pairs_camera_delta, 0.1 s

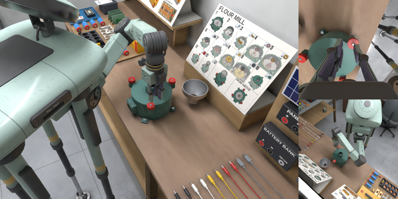R 21 -15 975, 1 70 71, -77 46 -45, 25. Base. Camera 1651, 0 -70 -71

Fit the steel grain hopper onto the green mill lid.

position x=+49 y=-23 z=+6 rotation rx=-0.1 ry=-6.0 rz=-6.1 grip=-4
